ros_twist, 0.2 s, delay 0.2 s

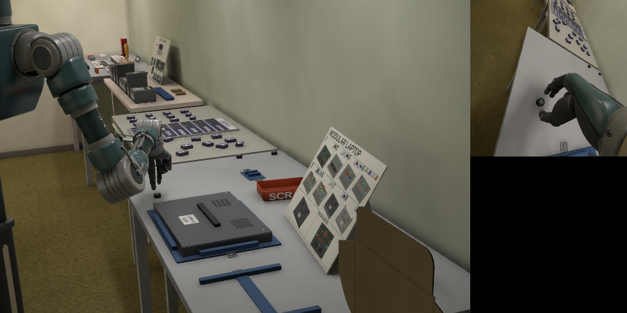R 475 -146 53, 0 0 -100, 92 39 0, 38, tips 15 20 124, 23 73 125, 6 74 125, -10 41 66, -21 39 60. Base. Camera -1198 -1248 704, 86 42 -28, 43 -90 -4

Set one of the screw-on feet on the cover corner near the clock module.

twist: {linear: {x: 0.022, y: 0.005, z: -0.077}, angular: {x: 0.00, y: 0.00, z: 0.00}}
gripper: {position: 0.033}
thumb: {thumb_x: -0.001, thumb_y: 0.019, thumb_z: 0.000}
index: {index_x: 0.000, index_y: -0.023, index_z: 0.000}
middle: {middle_x: 0.000, middle_y: -0.015, middle_z: 0.000}
ring: {ring_x: 0.000, ring_y: 0.000, ring_z: 0.000}
little: {little_x: 0.000, little_y: 0.000, little_z: 0.000}
cmd_vel: {linear: {x: 0.000, y: 0.000}, angular: {z: 0.00}}
